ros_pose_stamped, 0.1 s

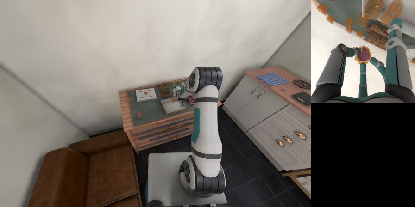R 786 -48 181, 85 -6 -53, 25 92 29, 36, tips 0 -25 146, 95 -31 143, 16 22 146, -16 22 146, -90 -29 145. Base. Camera 20 184 899, 64 -2 -77, -3 -100 0
pose: {position: {x: 0.7857, y: -0.0482, z: 0.1806}, orientation: {x: 0.182, y: 0.856, z: 0.067, w: 0.480}}
gripper: {position: 0.0363}
thumb: {thumb_x: 0.0000, thumb_y: -0.0248, thumb_z: 0.1461}
index: {index_x: 0.0951, index_y: -0.0306, index_z: 0.1432}
middle: {middle_x: 0.0158, middle_y: 0.0218, middle_z: 0.1462}
ring: {ring_x: -0.0156, ring_y: 0.0217, ring_z: 0.1461}
little: {little_x: -0.0901, little_y: -0.0293, little_z: 0.1447}
base: {forward: 0.0000, left: 0.0000, turn_left: 0.000}

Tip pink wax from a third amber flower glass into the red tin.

pose: {position: {x: 0.7975, y: -0.0999, z: 0.1858}, orientation: {x: 0.165, y: 0.828, z: 0.029, w: 0.535}}
gripper: {position: 0.0213}
thumb: {thumb_x: 0.0000, thumb_y: -0.0101, thumb_z: 0.1389}
index: {index_x: 0.0995, index_y: -0.0320, index_z: 0.1400}
middle: {middle_x: 0.0076, middle_y: 0.0106, middle_z: 0.1400}
ring: {ring_x: -0.0077, ring_y: 0.0106, ring_z: 0.1400}
little: {little_x: -0.0895, little_y: -0.0296, little_z: 0.1444}
base: {forward: 0.0001, left: -0.0002, turn_left: 0.000}
